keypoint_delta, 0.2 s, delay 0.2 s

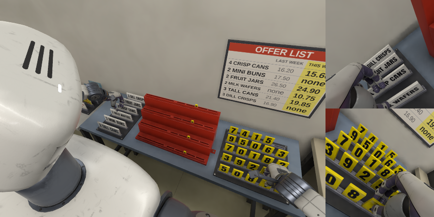R 369 708 305, 2 100 4, 44 -4 90, 4, tips 15 38 125, 23 57 125, 6 56 126, -10 40 66, -22 39 60. L -317 666 762, 1 100 3, -45 3 -89, 25, tips 15 -27 124, 24 -68 125, 6 -67 125, -10 -40 66, -21 -39 60. Base. Camera 1571, -5 67 74, 100 8 0

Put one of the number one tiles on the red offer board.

R500497500502500504498500496t500508497i500497499m500495498r500500499l500500499 L500500500498500496502500504t500500500i500501500m500500500r500500500l500500501
